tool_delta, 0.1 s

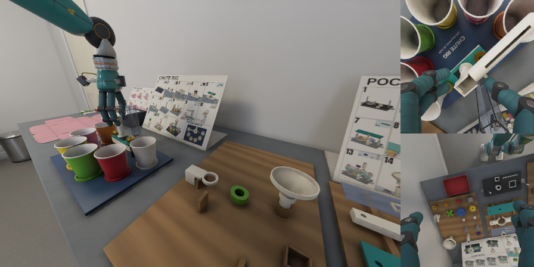R 358 -100 -208, 0 100 0, -70 0 72, 126, tips 0 -75 146, 12 74 147, -12 74 147. L -275 136 429, -2 100 -4, -13 4 99, 48, tips 0 33 145, 12 -32 147, -12 -33 146. Base. Head 46 24. Camera 270, 0 41 91, 100 0 0

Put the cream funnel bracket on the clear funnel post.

R500500500i500500500m500500500 L498495458501501501501t500501500i500500500m500500500
